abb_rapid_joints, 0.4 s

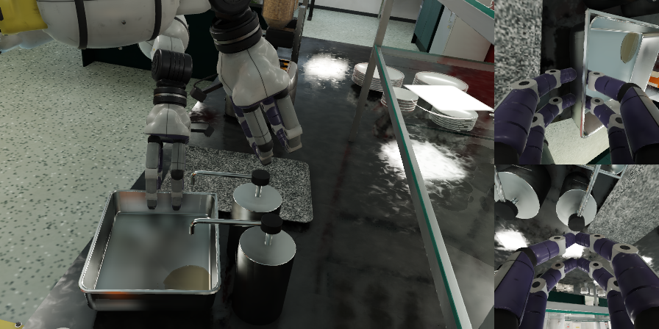R joints 120 -10 -118 39 -52 70 102, 937 137 1196, 36 22 -91, -53 85 -1, 0, tips 29 -13 234, 29 9 234, -29 11 234, -29 -10 234. L joints 120 47 -123 113 -61 39 -22, 687 156 972, 18 -56 -81, 25 -77 59, 1, tips 29 14 233, 29 -13 233, -29 -13 233, -29 13 233. Torso joints 588. Camera 1007 -610 1606, -14 84 -53, 97 23 11
T_ROB_R: MoveAbsJ [120.1,-9.7,-117.5,39.5,-52.4,70.5,101.9], vmax, fine, tool0;
T_ROB_R: g_MoveTo 0.0;
T_ROB_R: Set_thumb [29.4,-12.8,233.8];
T_ROB_R: Set_index [29.5,8.5,233.9];
T_ROB_R: Set_middle [-29.5,10.5,234.3];
T_ROB_R: Set_ring [-29.5,-10.4,234.3];
T_ROB_L: MoveAbsJ [120.0,46.8,-123.5,112.5,-61.5,38.9,-22.2], vmax, fine, tool0;
T_ROB_L: g_MoveTo 0.9;
T_ROB_L: Set_thumb [29.5,13.5,233.4];
T_ROB_L: Set_index [29.5,-13.0,232.6];
T_ROB_L: Set_middle [-29.5,-13.1,233.0];
T_ROB_L: Set_ring [-29.5,13.3,233.1];
Set_torso [588.0];

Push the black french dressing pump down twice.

T_ROB_R: MoveAbsJ [119.9,-9.3,-117.3,40.0,-52.3,69.9,101.7], vmax, fine, tool0;
T_ROB_R: g_MoveTo 0.3;
T_ROB_R: Set_thumb [29.4,-12.1,232.8];
T_ROB_R: Set_index [29.5,8.5,232.9];
T_ROB_R: Set_middle [-29.5,7.7,232.2];
T_ROB_R: Set_ring [-29.5,-7.6,232.2];
T_ROB_L: MoveAbsJ [119.4,48.0,-123.0,113.1,-61.3,37.7,-23.1], vmax, fine, tool0;
T_ROB_L: g_MoveTo 0.0;
T_ROB_L: Set_thumb [29.4,-4.4,225.0];
T_ROB_L: Set_index [29.5,12.0,221.4];
T_ROB_L: Set_middle [-29.5,14.2,219.9];
T_ROB_L: Set_ring [-29.5,-13.8,219.6];
